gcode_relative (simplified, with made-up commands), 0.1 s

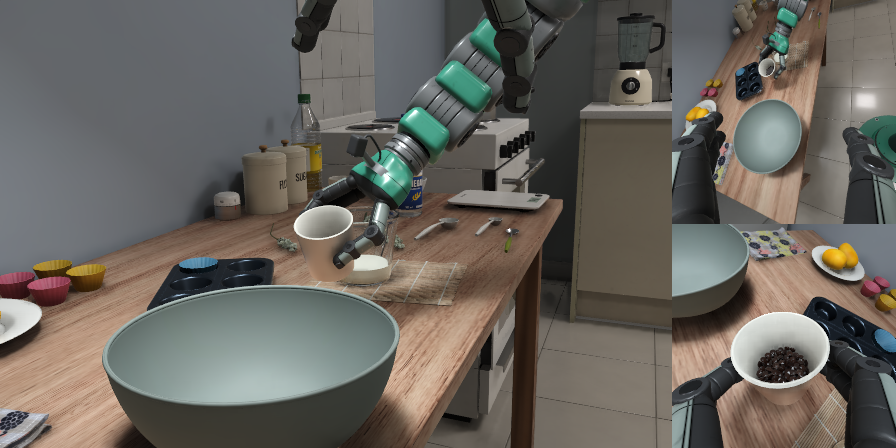R 770 -159 876, 58 47 -66, 76 -60 24, 62, tips 0 -42 145, 12 37 146, -12 37 146. L 584 176 1105, 31 -67 -68, -94 -8 -35, 126, tips 0 75 145, 12 -74 147, -12 -74 147. Camera 495 621 1098, 31 -92 -23, -95 -31 -3

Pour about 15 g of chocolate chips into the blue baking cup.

T1 G91 G1 X16.1 Y-9.6 Z0.8 A-3.5 B0.2 C-0.8 S47.7
T2 G91 G1 X0.0 Y0.1 Z0.0
